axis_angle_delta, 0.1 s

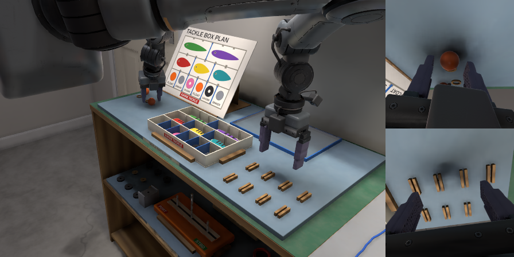R 447 -297 97, 0 0 -100, 1 -100 0, 93. L 465 340 49, 14 37 -92, -93 38 1, 50. Base. Camera -153 -692 510, 56 70 -45, 78 -62 1

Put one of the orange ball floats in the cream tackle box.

right position: 0.0 0.0 0.1
left position: 0.0 0.0 -1.0; rotation: -0.78 -0.63 0.01 0.5; gripper: 1.0
base: 0.0 0.0 0.0
